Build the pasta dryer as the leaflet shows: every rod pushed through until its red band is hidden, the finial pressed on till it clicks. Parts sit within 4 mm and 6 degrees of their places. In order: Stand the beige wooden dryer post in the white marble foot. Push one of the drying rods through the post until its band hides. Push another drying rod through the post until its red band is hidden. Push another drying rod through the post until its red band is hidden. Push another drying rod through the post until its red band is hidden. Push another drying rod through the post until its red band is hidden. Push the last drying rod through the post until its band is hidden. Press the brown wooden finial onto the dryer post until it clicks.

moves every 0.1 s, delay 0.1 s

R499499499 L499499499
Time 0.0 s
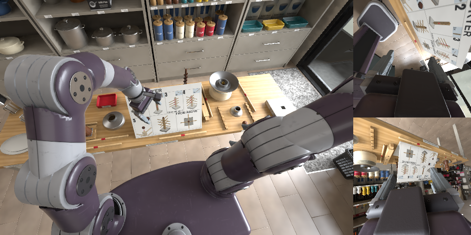C558 R564649322446567550433502425094e577545287 L474647346528596505546482587094e451545293

R499497499 L499497499
R499491499e500492500 L499491499e500492500
R499483499e501484500 L499483499e500483500
R499476499e499477500 L499476499e500478500
R499473499e496475499 L499474499e500477498
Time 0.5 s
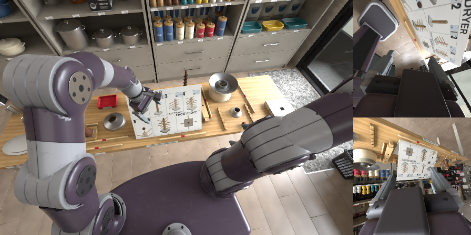C558 R564649322446567550433501425094e577545286 L474646346528596505546482587094e451545293

R499474499e497476499 L499475499e500478498
R500478499e500479500 L499478499e500479500
R500479499e501480500 L500479499e500479500
R499479499e501480500 L500479499e500479500
R499479499e501480500 L499480499e500480501
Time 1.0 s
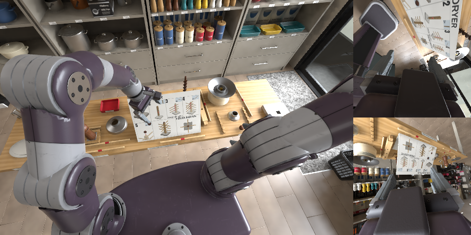C558 R565648322446567550433501425094e576545286 L474645346528596505546482587094e451546292

R499484499e505483502 L499484499e500481503
R499491499e506490502 L499491499e500488503
hold
hold
hold
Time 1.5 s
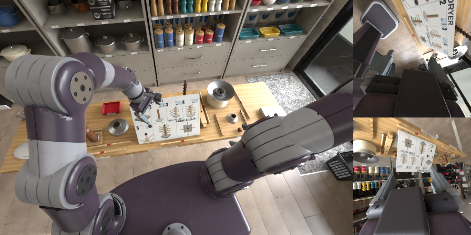C558 R565650322445567550433501425094e578545287 L474647346528596505546482587094e451545293

hold
R496499499499492494460 L496499498502503502460
R494500499498483488460 L493499498504506505460
R491500500497477484460 L490499497506509507470
R490500501497474482471 L487499496507511509500
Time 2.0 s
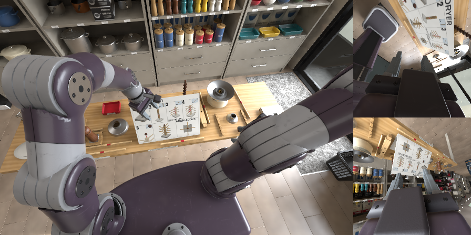C558 R562650321447576537451508413045e571542290 L471647346523597508553480582052e451544291

R489499501498472481500 L484499495508512510500
R487499502499472482500 L482499494508512510500
R486499503501472483500 L479499492508512511500
R486498504502471484500 L477499492508512511500
R486497504503471484500 L476498492508513510500
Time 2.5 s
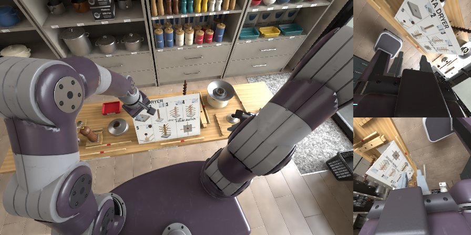C558 R556650323463592512505514401026e555536294 L462647343508598520574481565046e451540285

R485497506504471485500 L475498491507513510500
R484497506505471485500 L474498490507513510500
R484497507506471486500 L473498490508513510500
R483497508507471487500 L472498490508514509500
R482496509508470488500 L471498489507514509500
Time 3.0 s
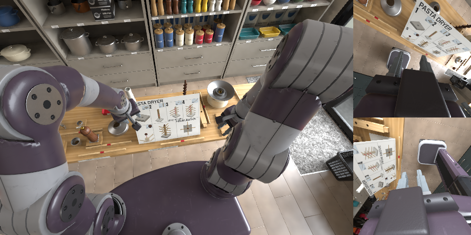C558 R549650326484599506554514417026e545534292 L450646339499595531589487544046e448538279

R481496509509470488500 L470497489507513509500
R480496510511470489500 L470497489507512508500
R479496511512470491500e490500485 L469497488506511507500e488494494
R477496511512471492500e492501485 L468497489506511506500e486493497
R475495513513471492500e494504485 L467497489506510505500
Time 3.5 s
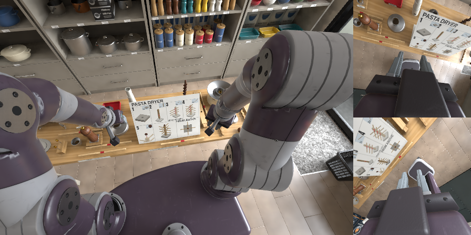C558 R538649333499597522594509466026e537533286 L434646333496589545598496518046e442535273

R472494514513470494500e495502489 L469498489506509503500e491498495
R470494514514470495500e496500497 L469497489507508503500e486502488
R468495514515471497500e497500501 L471497489507508503500e486503489
R465495514516471500500e497502503 L477497491506509502500e486503492
R464494513516472503500 L483497493506510502500e487502496
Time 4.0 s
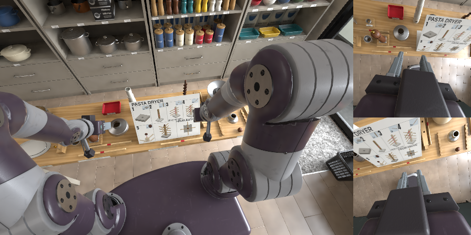C558 R523645341489589545598501521026e535534283 L420645328501583556600499500046e434535269

R472496509514477504500 L489498495505509501500e489502498
R483497506511483504500 L494499497503506500500e493502499
R492499503506491503500 L498500499501503500500e497502499
Le500500500
hold
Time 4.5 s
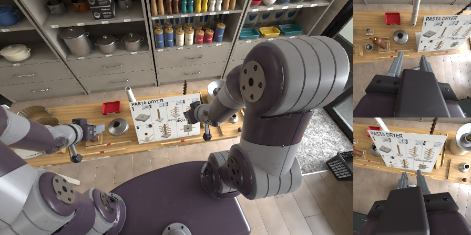C558 R514644344473580554589499546026e535534286 L417644327506580560599500490046e430535268

hold
hold
hold
R501499499
hold
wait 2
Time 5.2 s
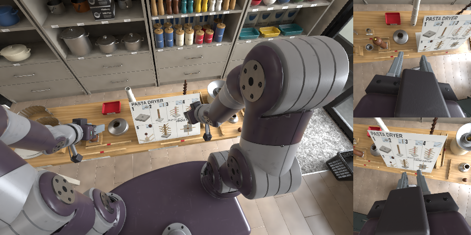C558 R515644344473580554589500546026e535534286 L417644327506580560600500490046e430536269

B501498498
B503493493
B506486485
B510478477
B513470469
B515462462
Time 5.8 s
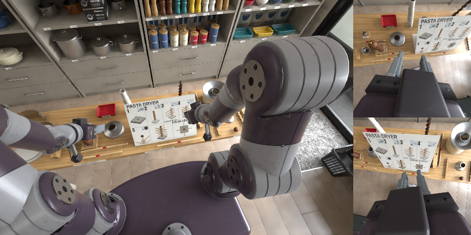C558 R515643345473580554589499546026e536534288 L417644327506580560600499490046e432536270

R503500502 B517456456
B520450450
B522445444
B523441440
B524437436
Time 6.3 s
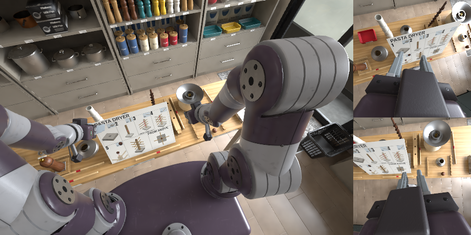C558 R515643344473580554589500546026e536534287 L417644327506580560600499490046e431536269

B525435434
B525433432
B525432431
B525433432
B525434433
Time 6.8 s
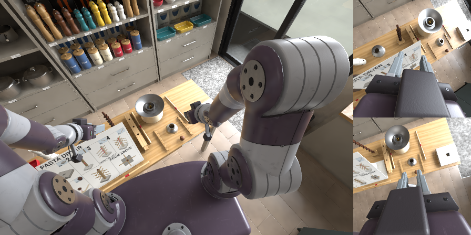C558 R515644344473580553589500546026e539534287 L417644327506580560600500490046e434536272

B525436436
B524440439
B522445443
B519449448
B518455454
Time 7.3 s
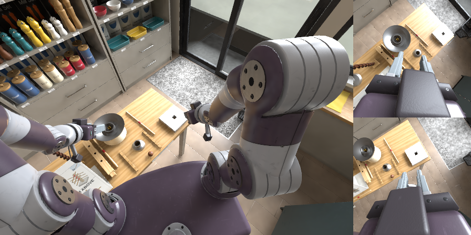C558 R514644344472580553589500546026e537534286 L416644326506580559600500490046e432535270

B516462461
L498499498 B513469468
B510476476
B507484484
B503491491
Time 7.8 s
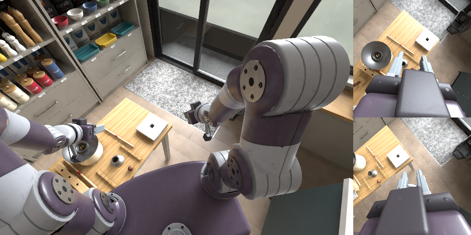C558 R514644344472580553589500546026e534534285 L416644327506580560600500490046e429535268

hold
hold
hold
hold
hold
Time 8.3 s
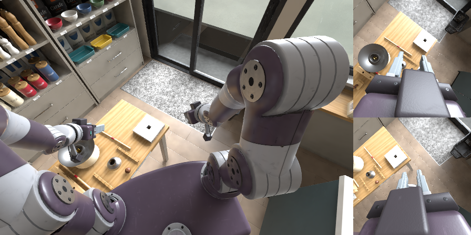C558 R515643344473580554589500546026e535534287 L417644327506580560600500490046e431536269

hold
hold
hold
L499500498499499500497
L492507494496497501500
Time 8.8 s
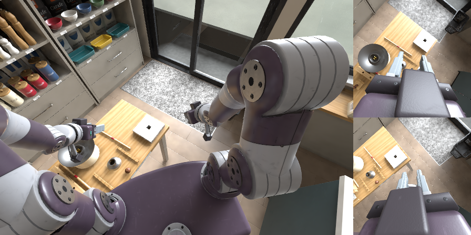C558 R515644344473580554589500546026e535534286 L416644327506580560600500490046e430535269

L485514489492493503500
L478521485489490503500
L473525481487488503500
L470527479486487502500
L470527478486487501500
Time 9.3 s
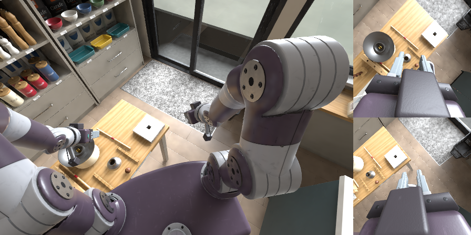C558 R515644344473580554589500546026e535534286 L406654320495589545600503505043e424539274

L470527478486487501500
L470528477486486501500
L471528477486486500500
L471526478486487499500
L474522481489488499500
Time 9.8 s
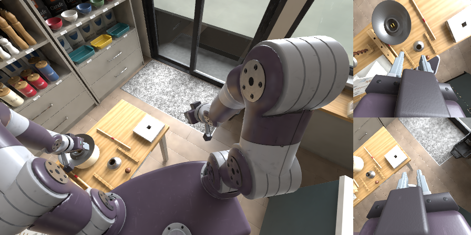C558 R515644344473580554589500546026e535534286 L391669309488597519596506528043e410548283

L479518484491490499500
L481515486492491499500
L479518484492489498500
L474523481491486496500
L471526479491485495500
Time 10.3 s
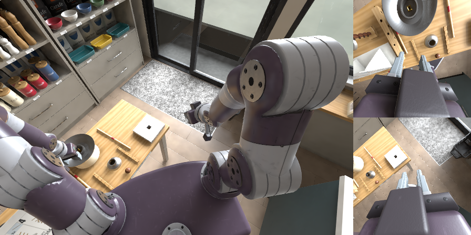C558 R515644344473580554589500546026e535534286 L380679301489599503590509542043e401556287

L471527479492484495500
L471527478493483495500
L471527478494483494500
L472527479496483494500
L473527480498483494500
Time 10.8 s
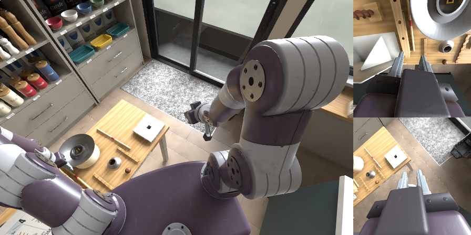C558 R515644344473580554589500546026e535534286 L364695289504599487573507568043e383576283

L477526483499483494500
L482525487501485493500
L490530492501490495500
L496538496
L500538499500499501500
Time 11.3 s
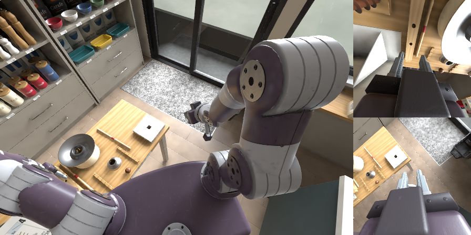C558 R515643344473580554589500546026e535534287 L354711283519598488555500584043e373597277

L502531500
L502519500
L501508500
hold
hold
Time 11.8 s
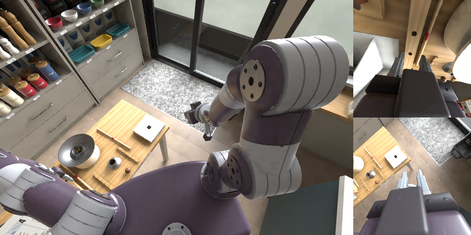C558 R515644344473580554589500546026e535534286 L354723283518598488554500584043e373605277

hold
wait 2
L501498499
hold
L502498499
hold
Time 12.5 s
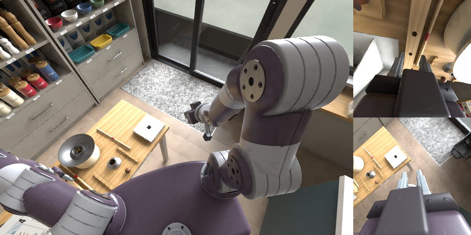C558 R515644344473580554589500546026e535534286 L354723283518598488555500584043e373605278

hold
L500508499500499500500
L499517499
L499520499501499500500
L500518499
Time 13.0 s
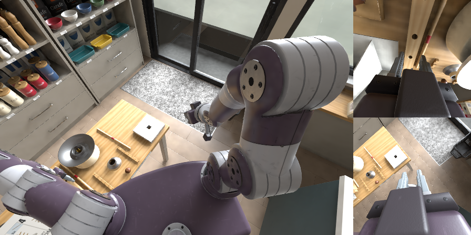C558 R515644344473580554589500546026e535534286 L354727283518598489554500584043e372609277

L501516499
L501515499
L501513500
L501510500
hold
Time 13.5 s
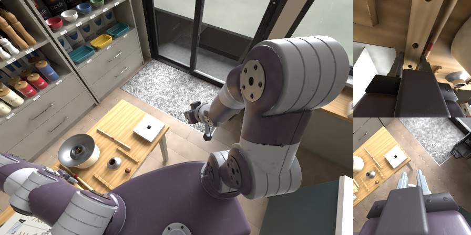C558 R515644344473580554589500546026e535534286 L353737283518598489553499585043e373619277

hold
hold
L501499499500500501460
L501499499500500500460
L501499500500500500460
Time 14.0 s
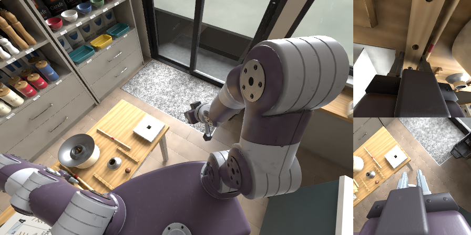C558 R515644344473580554589500546026e535534286 L353737282518598490553499585036e373620276

L501499500500500500490
L501490500500500500490
L501474500500500500490
L500457500
L501445500
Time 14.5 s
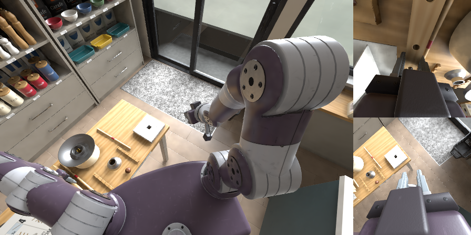C558 R515644344473580554589500546026e536534286 L354728282517598490554500584036e373610277

L501440499
L501440499
L505447505500503501500
L515458514501510505500
L526471525502517507500
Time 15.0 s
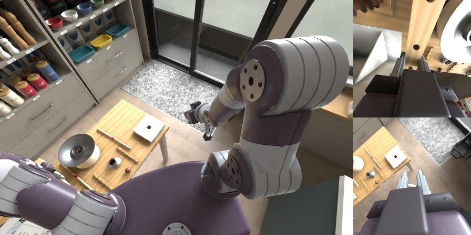C558 R515644344473580554589500546026e535534287 L355702284515598490556500583036e375587277

L536483533504522508500
L540490538506524508500
L542493539508524507500
L542493540510524506500
L543493540511524506500
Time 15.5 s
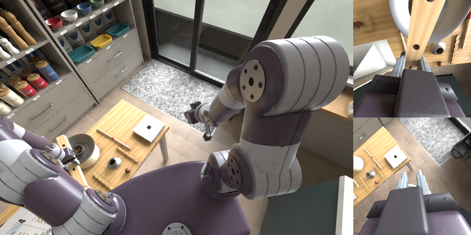C558 R515644344473580554589500546026e535534286 L373696302497600498584504554036e389573290

L544493540513522505500
L546494540515521504500
L549495540516521502500
L547494541517521501500
L547493541519520500500
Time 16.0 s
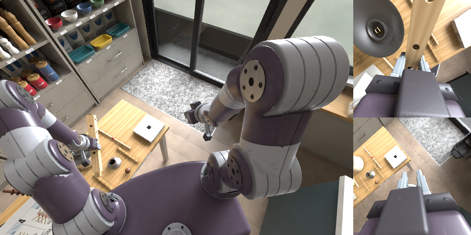C558 R515644344473580554589500546026e535534286 L396693324493597525598503517036e404569301

L546491541520518499500
L547491540520517497500
L547491541521517496500
L547491541522517495500
L547490541522516494500
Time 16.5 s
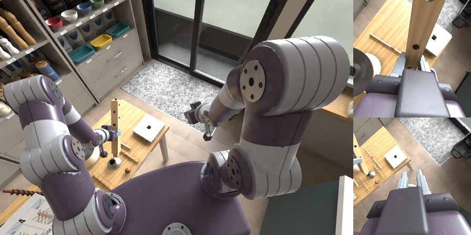C558 R515644344473580554589500546026e535534286 L423689348511579561598499482036e416575312

L548489540523516493500
L548488539524515492500
L547488538525515491500
L546487537526515490500
L540491531524514489500
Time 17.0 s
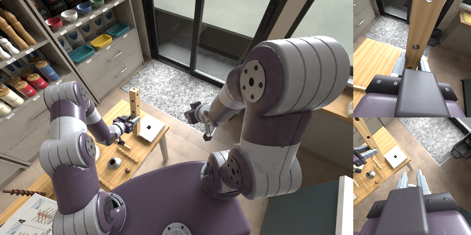C558 R515644344473580554589500546026e535534286 L447683370540544580590499456036e424590320

L529500521521511490500
L516510510515506492500
L506517502507502496500
L501516499
L499508499501500500500
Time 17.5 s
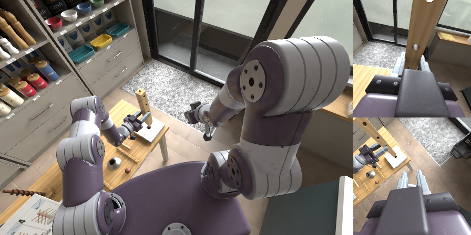C558 R515644344473580554589500546026e535534286 L456688376553521582584499446036e426607323

L499502499
hold
L500499499
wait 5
L500498498
hold
hold
L500499499
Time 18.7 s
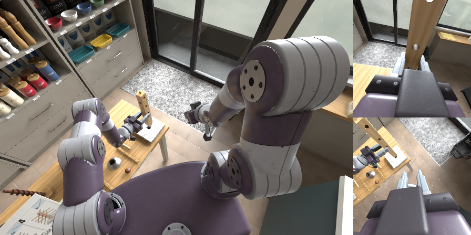C558 R515644344473580554589500546026e535534286 L456689376553521583584500446036e426610323

L499500499
L496505498
L494509497
L495511497
L496511498
L498509499
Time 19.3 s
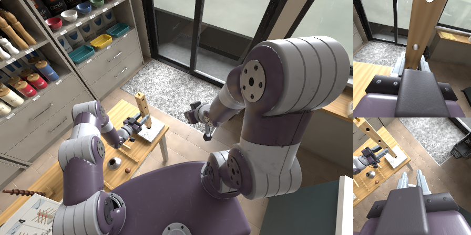C558 R515644344473580554589500546026e535534286 L454694375553520582584500446036e424615322

L499508498
L500507498
L500508498501500500500
L500507498
L499507497501500499500
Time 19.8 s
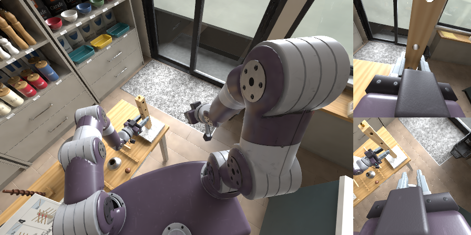C558 R515644344473580554589500546026e535534286 L453698375553520583584500446036e423619322

L499508497
L500508498
L500505499
hold
hold
